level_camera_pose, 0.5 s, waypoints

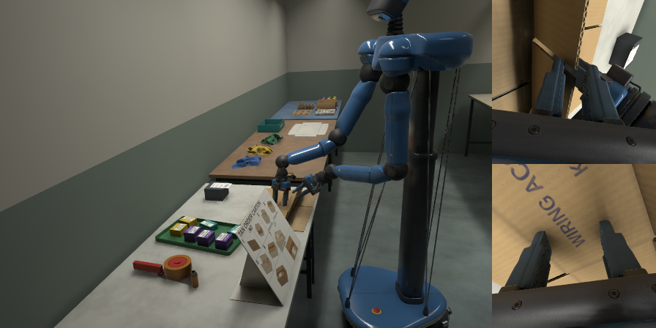R 131 822 1851, -10 99 -11, 75 0 -66, 55. L 213 743 1771, -76 59 28, -55 -81 21, 23. Base. Camera 850, -2 30 95, 100 7 0
R533705713490599489575500434055 L553686693424559528445419521023 B500500500

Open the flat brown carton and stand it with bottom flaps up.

R534708713491599489576500435056 L563689687426558534447418524023
